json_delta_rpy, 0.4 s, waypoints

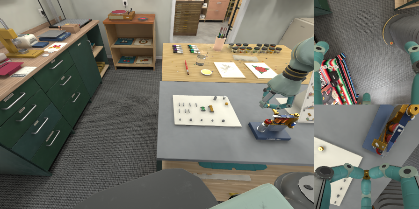R 331 -590 158, 0 0 -100, -90 43 0, 11, tips 0 -14 132, 12 6 132, -12 6 132. L 335 443 398, 0 0 -100, 0 -100 0, 142, tips 0 82 147, 71 -41 147, -71 -41 147. Base. Head -18 45. Camera 100 -26 565, 67 -22 -71, -31 -95 0

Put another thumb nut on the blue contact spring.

{"right": {"position": {"x": -49.8, "y": -62.8, "z": 17.0}, "rotation": {"roll": 0.1, "pitch": 0.1, "yaw": 32.0}, "grip": 0.00, "thumb": {"thumb_x": 0.0, "thumb_y": 2.2, "thumb_z": -1.2}, "index": {"index_x": -4.0, "index_y": -1.7, "index_z": -2.1}, "middle": {"middle_x": 3.8, "middle_y": -1.8, "middle_z": -2.1}}, "left": {"position": {"x": 0.7, "y": -0.4, "z": 0.0}}, "base": {"forward": 0.1, "left": 0.1, "turn_left": 0.0}, "head": {"pan": 0.1, "tilt": 0.0}}
